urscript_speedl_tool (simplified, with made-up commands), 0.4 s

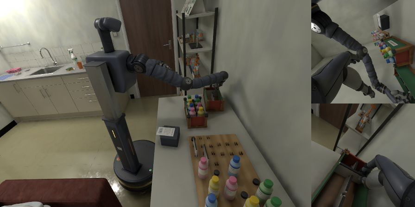R 440 671 1155, -3 100 9, 21 -9 97, 0, tips 15 39 123, 24 51 126, 6 52 124, -10 43 56, -22 42 51. L 95 498 1218, 85 28 -44, 41 18 90, 96, tips 15 12 123, 21 -106 124, 4 -106 125, -13 -107 122, -28 -104 102. Base. Camera 1572, -7 54 84, 99 13 0

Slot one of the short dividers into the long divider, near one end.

right: speedl(in_tool([-0.003, -0.004, 0.039, 0.01, 0.01, 0.00]), a=5)
right: rq_move(255)
right: set_thumb([0.000, 0.000, 0.000])
right: set_index([0.000, 0.000, 0.000])
right: set_middle([0.000, 0.000, 0.000])
right: set_ring([0.000, 0.000, 0.000])
right: set_little([0.000, 0.000, 0.000])
left: speedl(in_tool([0.000, 0.000, 0.000, 0.00, 0.00, 0.00]), a=5)
left: rq_move(0)
left: set_thumb([0.000, 0.000, 0.000])
left: set_index([0.000, 0.000, 0.000])
left: set_middle([0.000, 0.000, 0.000])
left: set_ring([0.000, 0.000, 0.000])
left: set_little([0.000, 0.000, 0.000])
set_base([0.000, 0.000, 0.000])
